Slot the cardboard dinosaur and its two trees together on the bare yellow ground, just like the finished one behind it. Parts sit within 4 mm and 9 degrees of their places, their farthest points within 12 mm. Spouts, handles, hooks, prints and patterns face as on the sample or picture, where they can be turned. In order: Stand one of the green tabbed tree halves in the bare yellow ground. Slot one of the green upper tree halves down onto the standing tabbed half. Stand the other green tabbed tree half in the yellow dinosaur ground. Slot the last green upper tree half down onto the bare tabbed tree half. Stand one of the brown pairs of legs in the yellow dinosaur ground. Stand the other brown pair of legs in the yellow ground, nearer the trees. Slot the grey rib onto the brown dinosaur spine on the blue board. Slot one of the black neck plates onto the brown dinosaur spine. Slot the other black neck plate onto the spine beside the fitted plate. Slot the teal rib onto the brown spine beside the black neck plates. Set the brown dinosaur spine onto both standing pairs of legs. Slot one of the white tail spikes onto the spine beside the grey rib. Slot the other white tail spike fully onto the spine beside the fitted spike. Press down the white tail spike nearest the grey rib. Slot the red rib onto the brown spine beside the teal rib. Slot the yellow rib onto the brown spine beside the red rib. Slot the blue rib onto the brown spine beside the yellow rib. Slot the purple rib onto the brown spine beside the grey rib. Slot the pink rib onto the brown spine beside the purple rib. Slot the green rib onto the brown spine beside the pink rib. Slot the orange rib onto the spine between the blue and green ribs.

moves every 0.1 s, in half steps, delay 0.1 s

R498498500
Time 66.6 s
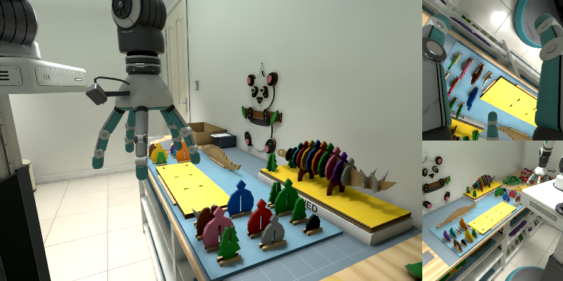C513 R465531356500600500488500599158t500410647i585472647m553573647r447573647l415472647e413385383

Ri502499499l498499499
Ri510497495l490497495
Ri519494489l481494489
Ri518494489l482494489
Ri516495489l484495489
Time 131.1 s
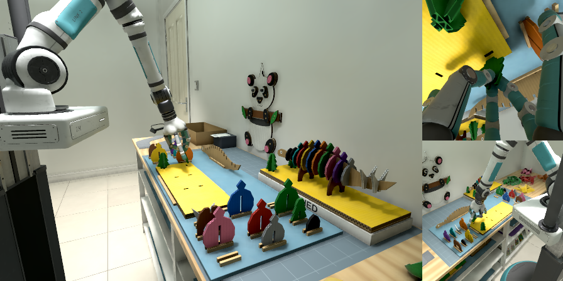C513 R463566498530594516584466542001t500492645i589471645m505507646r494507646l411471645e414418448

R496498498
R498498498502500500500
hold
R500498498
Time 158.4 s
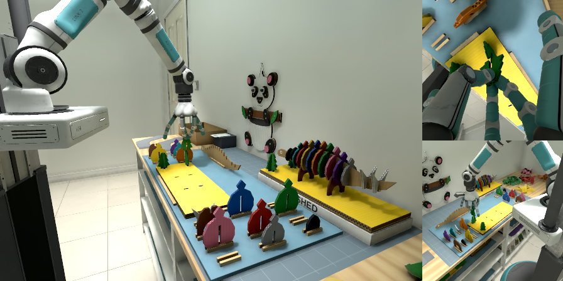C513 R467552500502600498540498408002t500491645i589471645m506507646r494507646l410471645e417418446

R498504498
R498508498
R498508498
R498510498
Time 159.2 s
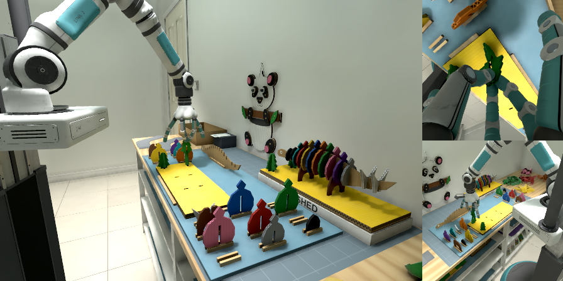C513 R467555500502600498540498408002t500491645i589471645m506507646r494507646l410471645e418420447

R498512496
R498512498
R498512498
R498510498
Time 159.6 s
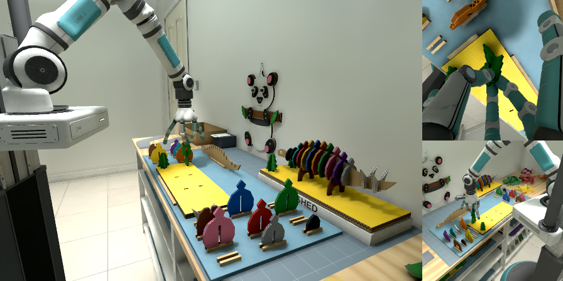C513 R467558500502600498540497408002t500491645i589471645m506507646r494507646l410471645e419421448

R498510498
R498512498
R498512496
R498512496
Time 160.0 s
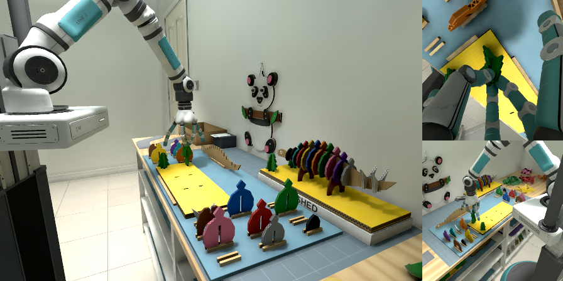C513 R467560500502600498540498408002t500491645i589471645m506507646r494507646l410471645e420422449

R498512498
R498512498
R498512496
R498512496502498498500
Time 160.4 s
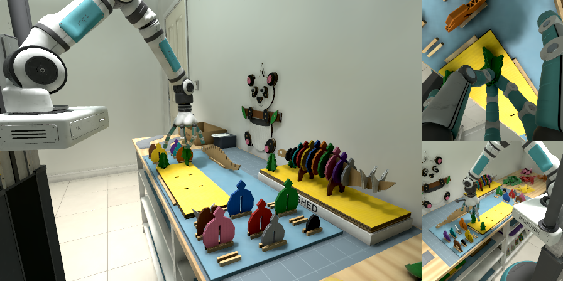C513 R467562500502600498540498408002t500491645i589471645m506507646r494507646l410471645e421423450

R498512496
R496510496
hold
hold
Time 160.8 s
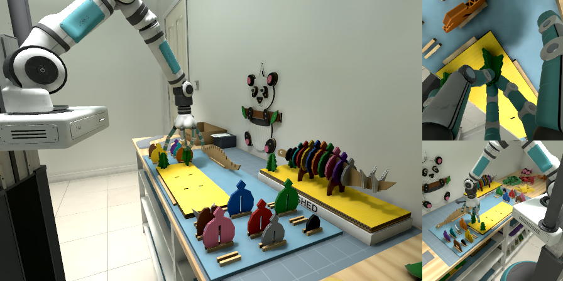C513 R467564499503600499541498409002t500491645i589471645m506507646r494507646l410471645e422424450

hold
R498504496t500512492m493491493r507491493
R498506496t500501499m499499499r501499499
Rt500499500m500501500r500501500
R498500498
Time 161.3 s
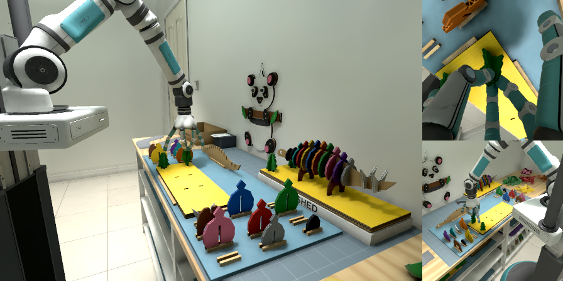C513 R467565499503600499541498409004t500490646i589471645m506508647r494508646l410471645e422424451

R498492498t500500499m500500499r500501500
R498484498t500499499m500500499r500501499
R498476496t500498499m501501499r499501499
R498476496t500498500
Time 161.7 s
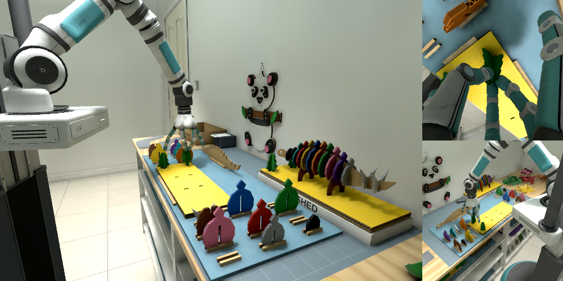C513 R467564499502600499541498409007t500489645i589471645m507509647r493510647l410471645e421423450

R502482490i502499499m501502500r499501500l498499499
R503490484t500499501i512496493r499502500l488496493
R505496482t500499501i513496492l484495491
R504500486t500499501i513496492l485495490
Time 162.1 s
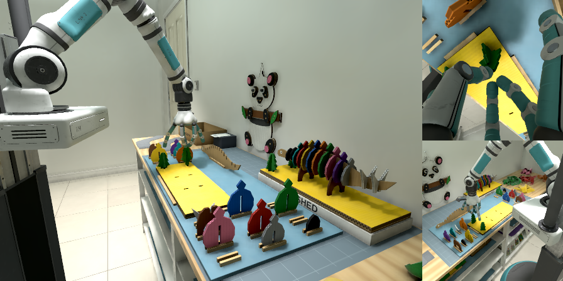C513 R467560498503600499541498409011t500487645i592470644m508511646r492511646l407470643e420421448

R502508490i512496491m500501500l488496491
R500516496t500499500i510497493l495498496
R498520496t500498501i508497494r500500501l494498495
R498520496
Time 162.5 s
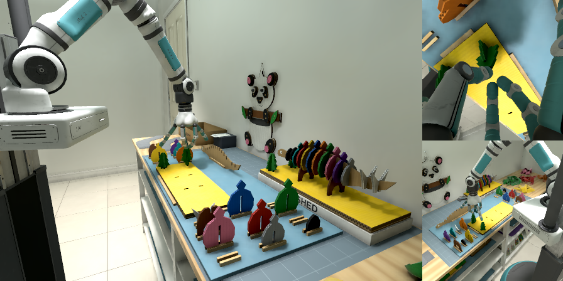C513 R468562496503600499541498409012t500487645i608465634m508512646r491512646l392465633e421422448

R498520496t500497502
R498518498i501500499
R498512498t500497502
hold
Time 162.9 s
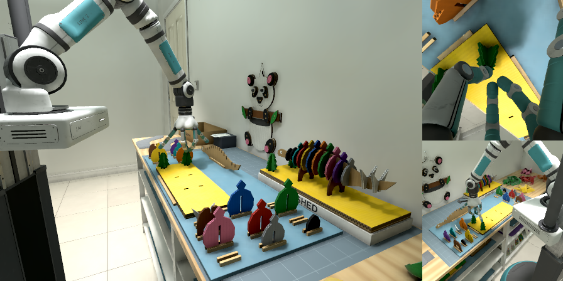C513 R468565496502600499541498409012t500487646i610464631m508512646r491512647l389464631e422423449

Rt500496502i503499497
Rt500495502
R498506496t500495503
R498498496t500495503
R496488498t500494503i502499498
R488480506
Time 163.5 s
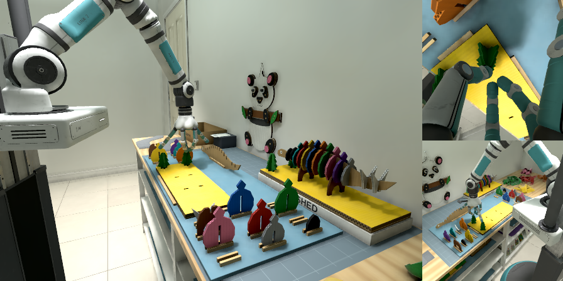C513 R468565496502600499541498409013t500485647i611464631m508512646r491512647l389464631e422423449

R477476519t500501500l498499498
R459484535t500503499
R446496550
R434500562t500502499l499500499
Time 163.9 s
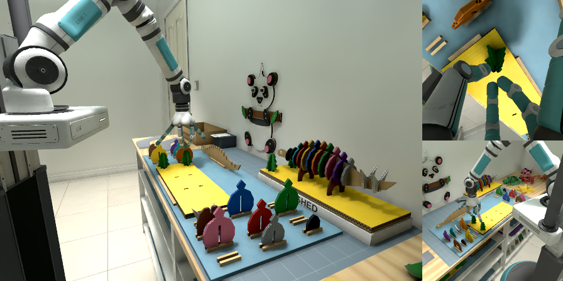C513 R463561501503600499541498409015t500483648i612464630m508512646r491512647l388464630e419421450

R428500568502500502500
R426500568
R426500568
R426500570502500502500l498499498
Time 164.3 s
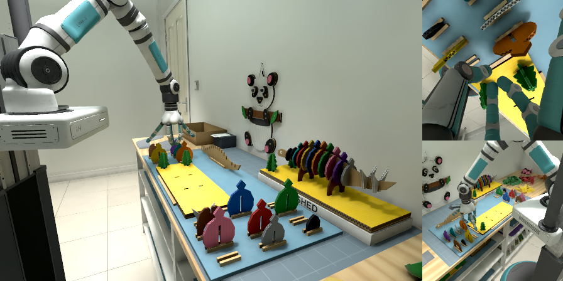C513 R448562515502600499541498409013t500485647i612464630m508512646r491512647l389464631e412423457

R424500568
R426500568
R430502566502500502500l499500499
R440502556
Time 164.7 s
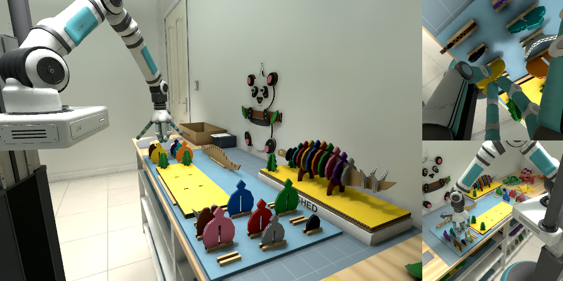C513 R432562531501600499541499409013t500485647i612464630m508512646r491512647l387463629e405427465

R451504544
R469508527
R486514510
R496508502l498499498
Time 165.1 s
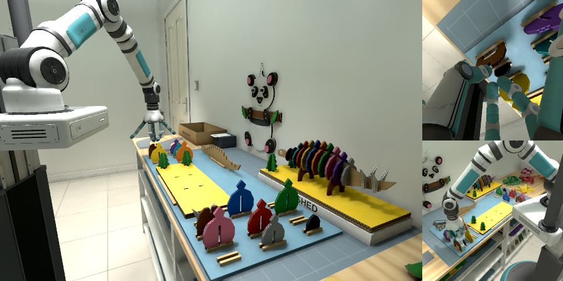C513 R421564542501600500541499409013t500485647i612463630m508512646r491512647l389464631e400431470

hold
hold
hold
R500506500500500502500
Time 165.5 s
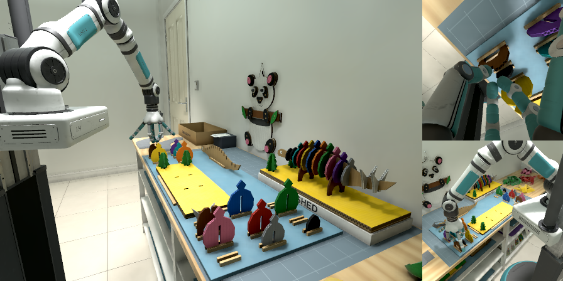C513 R421565542501600500541500409013t500485647i612463630m508512646r491512647l387463629e400432471

R500514500
R500522500500502500500
R500524498
R500524498500500500500
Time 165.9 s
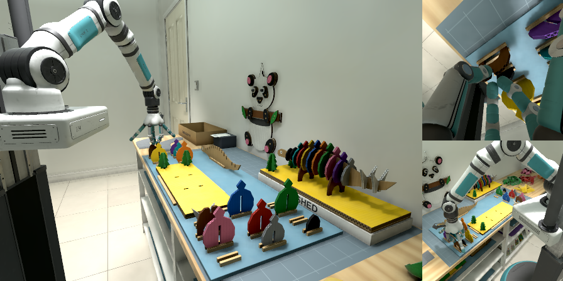C513 R421568543500600500540500408013t500485647i612463630m508512646r491512647l387463629e401434472

R500522498t500502500m499499500r502498500
R500516498t500506500m497496500r504495500
R498508498
Rt500506499m497496500r504495499
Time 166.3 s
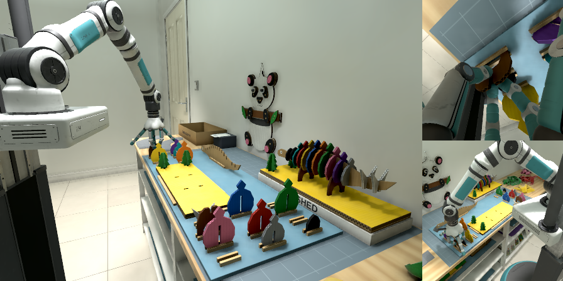C513 R421573543500600500540500408010t500487647i612463630m508511647r492510647l387463629e401437474

Rt500501499m496495499r501498499
Rt500503499m498498499r502497498
Rt500511494i499500501m494493494r507491494l502501502
Rt500520488i496501503m490487489r512485489l505502504
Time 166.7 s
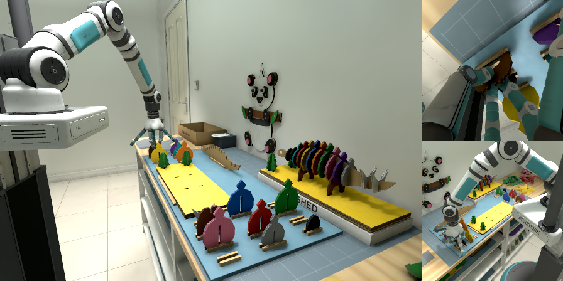C513 R421573543500600500540500408005t500489648i612463630m507508648r493508648l387463629e401437475

Rt500524483i493502506m487483485r515481484l507502506
Ri494502505l506502505
R500488498i494502505m487483486r514481484l506502505
R500474498i494502505l506502505
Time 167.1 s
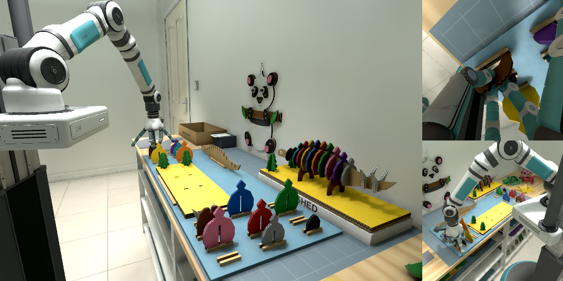C513 R421574543500600500540500408002t500492647i606465635m506508646r494507647l393465634e401437475

R500454496i494502504l506502504
R500434496l506502504
R504412492
R507402482i496502503l506502503
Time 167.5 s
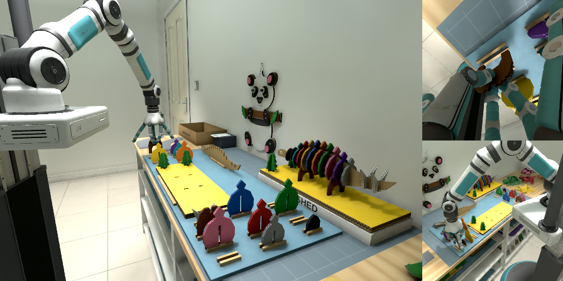C513 R421564542500600500540500408002t500492647i599467640m506508646r494507647l401468640e400432471

R519412459498500500500i494502503l505502503
R534430437494500498500i495502503l505502503
R549456414492500496500i498501501l505502502
R557480398490500496500i497501501l503501501
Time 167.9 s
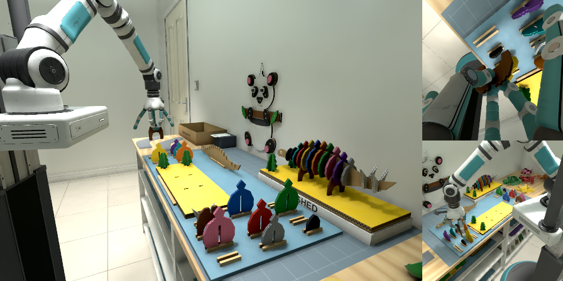C513 R426546534501600499540498408002t500492647i594470643m506508646r494507647l406470643e399420459

R560500390490500496500l503501501
R560512388488500494500
R560520388486500494500i498501501
R560526390486500494500
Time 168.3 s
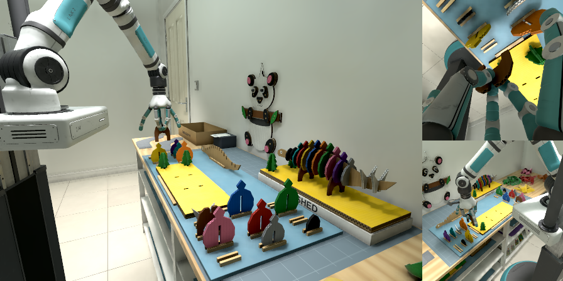C513 R439545511503600491540491409002t500492647i591471644m506508646r494507647l410471645e403414448

R560530390488500494500
R560528390488500492500
R560528390486500492500
R560528390486500494500
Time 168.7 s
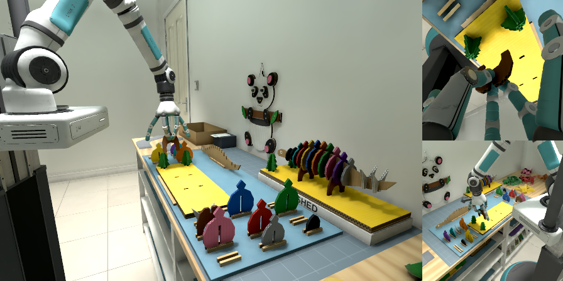C513 R453551487507598482539481410002t500492647i589471645m506508646r494507647l410471645e408413443

R561528392488500494500
R558528390488500494500
R557528394490500494500
R553528400492500494500m487484487
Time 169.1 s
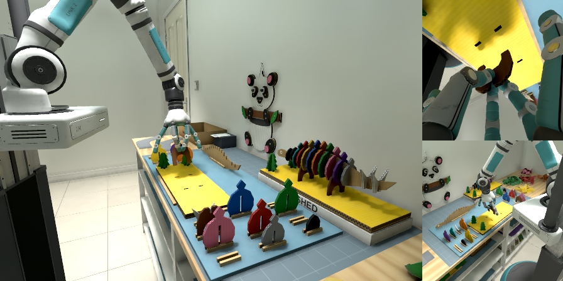C513 R466557463510596473538471412002t500492647i589471645m506508646r494507647l410471645e416414438

R545528418494498494500
R532530439494498496500
R517528465496500498500
R506522488r514480483
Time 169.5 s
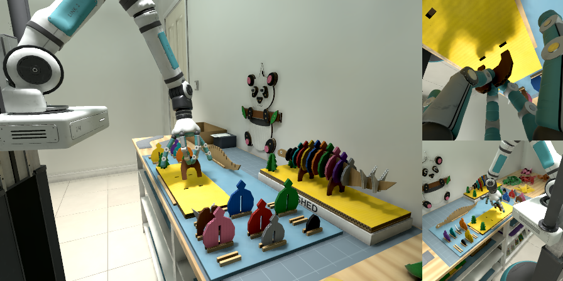C513 R476564444513594469538466414002t500492646i589471645m506508646r494507647l410471645e425417435

R500512498
hold
R500498498
hold
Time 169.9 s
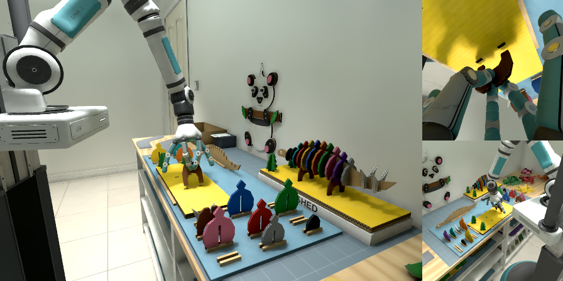C513 R477567443513594468538465414002t500492647i589471645m506508646r494507647l410471645e427419436

hold
R500502500500498502500
R500508500
R500510500
R498508500
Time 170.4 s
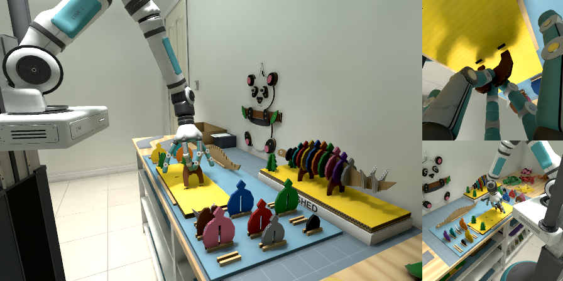C513 R477568443513594468539465415002t500492647i589471645m506508646r494507647l410471645e428420436

R496508500
R496508500
hold
hold
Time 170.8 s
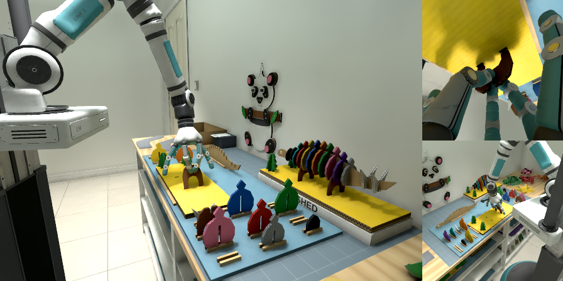C513 R477570444513594468539465415002t500492647i589471645m506508646r494507647l410471645e429421437

hold
R498498500
R498500502
R496502502
hold
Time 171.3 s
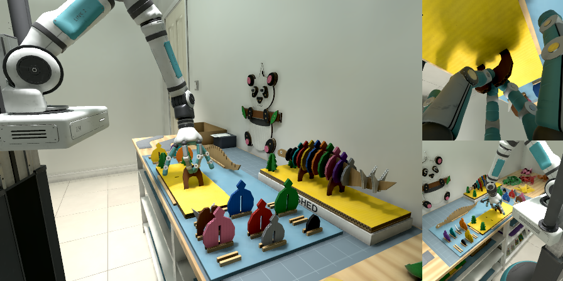C513 R477571444513594468539465415002t500492647i589471645m506508646r494507647l410471645e430421438

R496500500
R496500502
R496500502
R496500502
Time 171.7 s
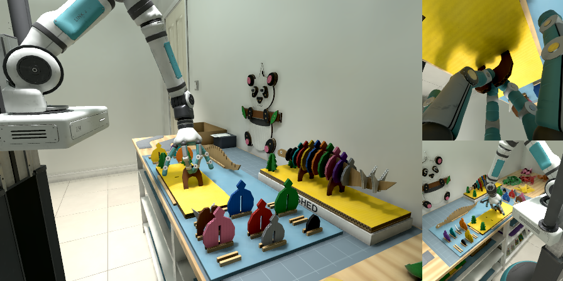C513 R476571445513594468539465415002t500492646i589471645m506508646r494507647l410471645e430422438

R498500498506498504500
R502498492512498506500
R504496488516500507500m488485488r515480483
R504496486518502507500
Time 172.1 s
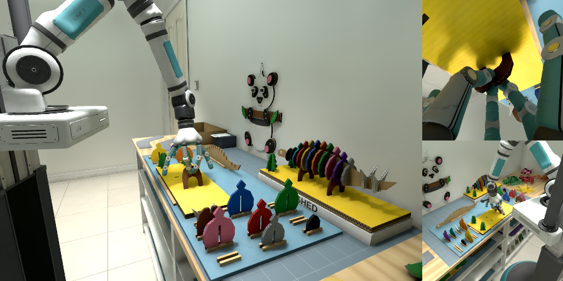C513 R477571445510596473541471413002t500491647i589471645m506507646r494507647l410471645e430421437

R503498484518500507500
R503498484518500507500
R504500486516500507500
R506502486516500507500
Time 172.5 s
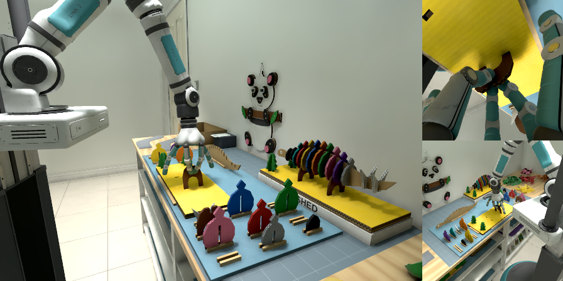C513 R477570442505599486541486410002t500491647i589471645m506507646r494507647l410471645e431419430

R506504486516500507500
R506506486514500506500
R506510488510500504500
R504512492508500502500
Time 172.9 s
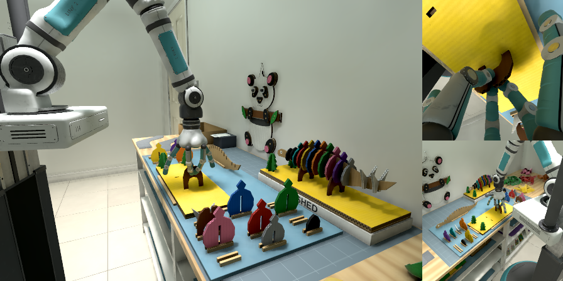C513 R478570440500600497542497409002t500491647i589471645m505507646r494507647l410471645e432419425

R500500500500500500500m488484486r514482485
R500498500498500500500
hold
hold
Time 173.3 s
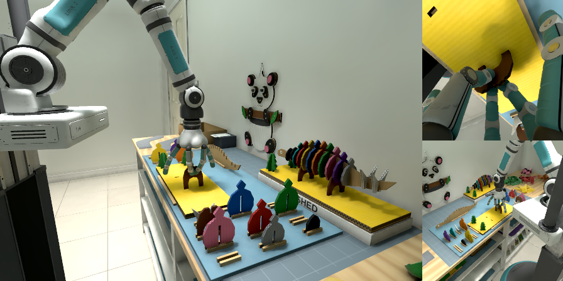C513 R478570440499600498542499409002t500491647i589471645m505507646r494507647l410471645e432418424

hold
hold
R502502496504500500500
R500504498502500500500
R496504506488498496500
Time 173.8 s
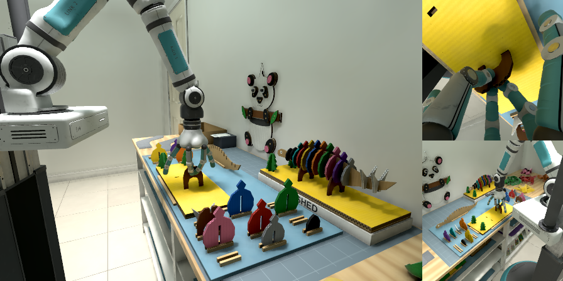C513 R479570440499600499542500409002t500491647i589471645m505507646r494507647l410471645e433418423

R492504514478496491500
R494504512484494491500
R496502506492490496500
R498502500496488500500
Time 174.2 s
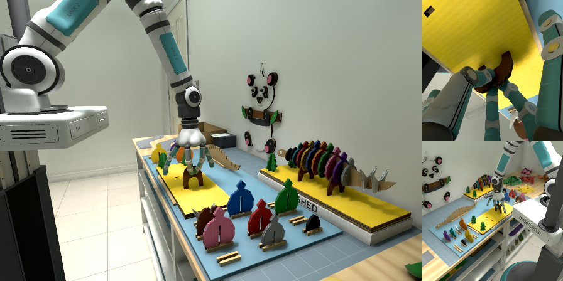C513 R478570442504599489544489411002t500491647i589471645m505508646r494507647l410471645e431419428

R498504500500488502500
R500504498504494504500
R504504494506500508500
R506506490510506510500
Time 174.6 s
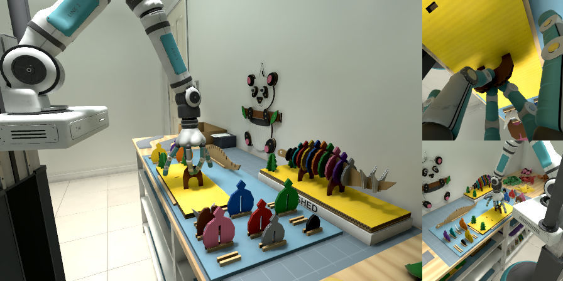C513 R478571442503599489551489414002t500491647i589471645m505508646r494507647l410471645e431419428

R506506488512510508500
R504508490510510506500
R502508492508510504500
hold
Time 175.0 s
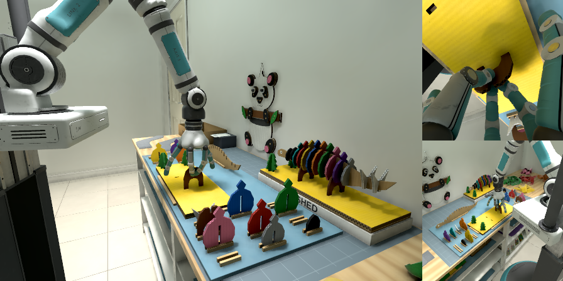C513 R479571440497600497546498411002t500491647i589471645m505508646r494507647l410471645e434420425

hold
hold
R498506498
R498508498
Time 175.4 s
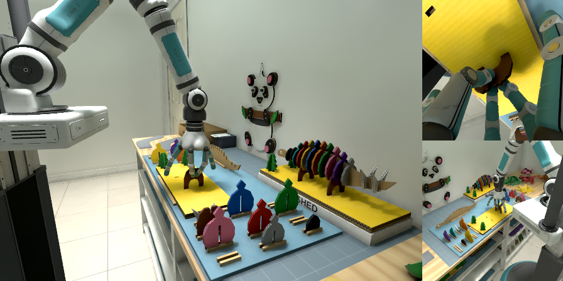C513 R479572440496600499544500410002t500491647i589471645m505508646r494507647l410471645e435420424

R498510498
R498512498
R498510498
hold
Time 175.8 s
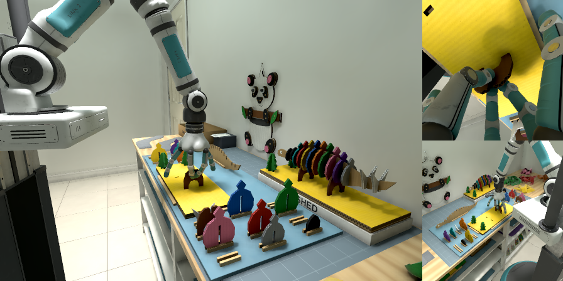C513 R479573440496600499544500410002t500492647i589471645m505508646r494507647l410471645e436421424

hold
R500506500t500512493m494491494r508490493
R500502500t500499500m500499500r500499500
Rm500501500r500501500
Rm500501500r500501500
Rt500500499m500501499r500501499
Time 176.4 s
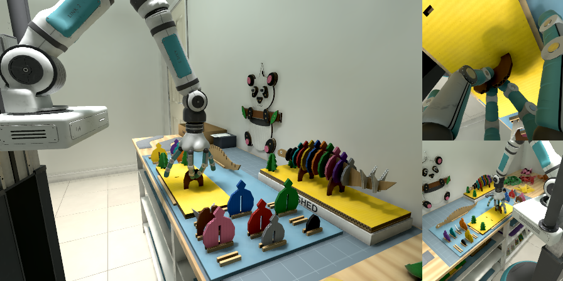C513 R479573440496600499544500410006t500489647i589471645m506509646r492508648l410471645e436421424

Rm501501499
Rt500496499m502503499r498503499
Rm501502500
Ri502499499m501501500l498499499
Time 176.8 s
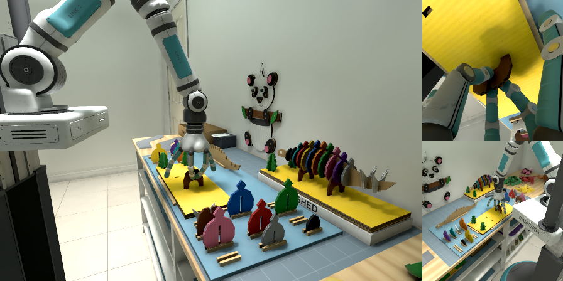C513 R479574440496600499544500410010t500487646i589471645m507511645r491510647l410471645e436421424

R498496498i512496493r500502500l489496494
R498490498i515495491m501500501l487496492
R498480496t500500501i515495490l487496492
R498462496i513496490m501501501l488496491
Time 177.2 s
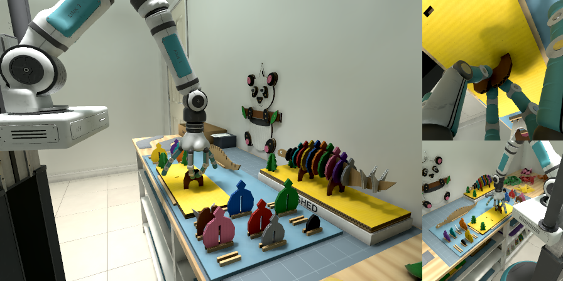C513 R479572440496600498544500410013t500485646i601467639m508512646r491512647l400468639e435421424

R500448490i509497493l491497493
R505448474i506498495l493497494
R510458452l495498496
R516474427502502500500
